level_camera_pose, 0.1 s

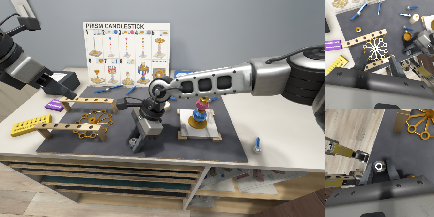R -93 386 242, -45 87 -22, -45 0 89, 37. L -273 221 301, 24 91 35, 82 0 -57, 58. Base. Head 3 44. Camera 412, 0 69 72, 100 0 0
R477597310455587478455500589037 L432555325524591535582500443058 B500500500 E500500

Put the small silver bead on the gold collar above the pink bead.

R477596310455587478455500589024
